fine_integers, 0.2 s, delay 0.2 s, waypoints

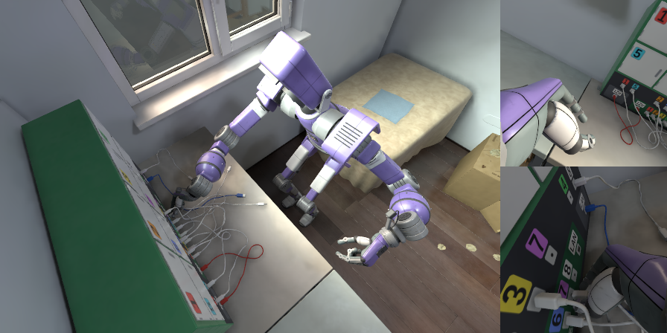R 732 -166 47, 77 18 -61, -9 -92 -38, 7, tips 15 31 124, 15 63 125, 7 43 74, -10 40 66. L 359 402 163, 42 -73 -54, -86 -50 0, 12, tips 15 -27 124, 15 -66 126, 7 -43 74, -10 -40 66. Base. Camera 674 400 1006, -30 -45 -84, -76 64 -7
73189,-16576,4731,-25451,3499,-11756,708,1529,3096,12427,1547,6279,12536,662,4330,7372,-1018,4027,6582,35861,40191,16260,20865,-11966,11349,1229,1532,-2746,12416,1510,-6600,12572,658,-4349,7410,-1002,-4031,6631,0,0,0

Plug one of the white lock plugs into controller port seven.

72191,-16518,4331,-25133,2770,-11877,773,1517,3126,12421,1471,6266,12538,658,4330,7383,-1017,4005,6590,35854,40183,16272,20888,-11943,11339,1265,1504,-2698,12492,1496,-6638,12567,650,-4353,7423,-1002,-3980,6639,3,11,-1
